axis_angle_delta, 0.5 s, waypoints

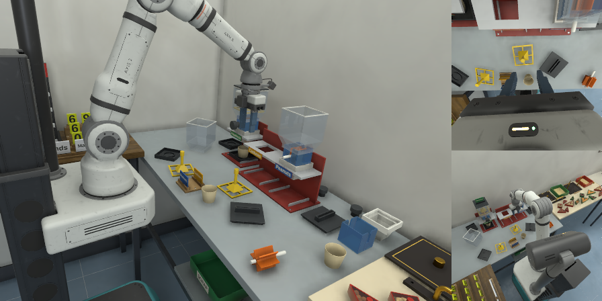R 527 -61 260, 0 -1 -100, 1 -100 1, 42. Base. Camera -147 -845 585, 56 74 -38, 82 -57 7

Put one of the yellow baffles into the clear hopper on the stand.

position: -1.6 1.7 -14.8; rotation: 0.66 0.73 -0.14 0.2
base: 0.0 0.0 0.0
